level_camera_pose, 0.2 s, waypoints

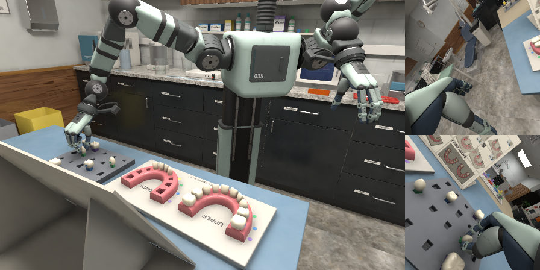R -389 352 694, 0 100 -1, -48 -1 -88, 6, tips 12 25 105, 13 50 106, 5 37 62, -8 34 55. L 354 165 541, 0 100 0, -20 0 98, 81, tips 13 10 103, 18 -89 104, 3 -89 105, -11 -90 102. Base. Camera 395, 1 39 92, 100 -2 0
R403588423500600499452499412006t500500500i500500500m500500500r500500500 L589541385500600500480500598081t500500500i500500500m500500500r500500500 B500500500

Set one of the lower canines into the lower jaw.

R403588424500600499452499412000t502513496i502487495m500500497r500500498
